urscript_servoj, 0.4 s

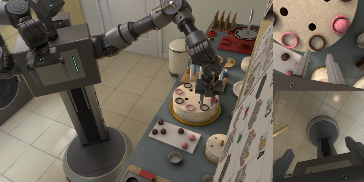R joints 155 5 -100 110 -54 58 -150, 317 0 1201, 0 0 -100, 0 -100 0, 110. L joints -31 126 3 88 -58 31 83, 438 628 972, 0 0 -100, 43 90 0, 33. Torso joints 673. Base. Camera 1135 227 1758, -74 10 -66, 22 97 -10
servoj([2.7026, 0.0801, -1.7535, 1.9250, -0.9354, 1.0049, -2.6241]) # right
rq_move(0) # right
servoj([-0.5333, 2.2004, 0.0577, 1.5374, -1.0193, 0.5477, 1.4434]) # left
rq_move(179) # left
set_torso([0.673])
set_base([0.000, 0.000, 0.0000])

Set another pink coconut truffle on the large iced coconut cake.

servoj([2.7016, 0.0798, -1.7549, 1.9237, -0.9352, 1.0050, -2.6257]) # right
servoj([-0.7657, 2.3194, 0.2790, 1.5666, -0.9330, 0.5157, 1.6921]) # left
set_base([0.000, 0.000, 0.0002])
